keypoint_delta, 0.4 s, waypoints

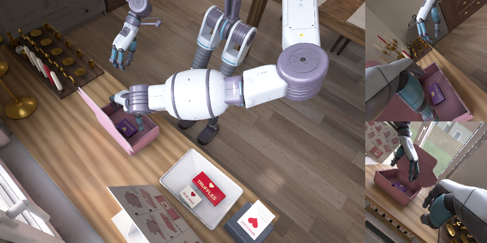R -207 806 822, -12 98 -17, -56 -21 -80, 18, tips 22 39 153, 30 78 154, 6 77 154. L -161 835 566, -5 100 -4, 70 1 -72, 119, tips 22 14 152, 30 -130 153, 6 -131 154. Camera 1720, 5 83 55, 100 -6 0

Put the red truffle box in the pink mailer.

R501500499499500501499500501t500500500i500500500m500500499 L574479421500500501504500505t500500500i500500500m500501500
